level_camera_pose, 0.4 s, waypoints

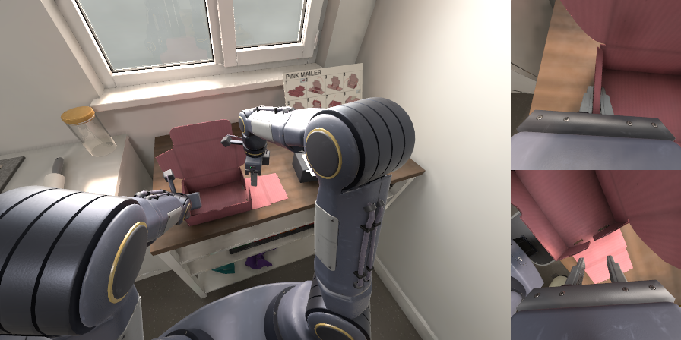R -2 506 439, 0 100 1, 11 -1 99, 41. L -239 568 379, -18 78 59, 96 0 29, 10. Base. Head -18 47. Camera 1357, 0 73 68, 100 0 0
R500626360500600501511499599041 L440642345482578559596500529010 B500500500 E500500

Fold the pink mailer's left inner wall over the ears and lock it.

R506628362500600501541500591041 L440646344482579559596500529007 E501500
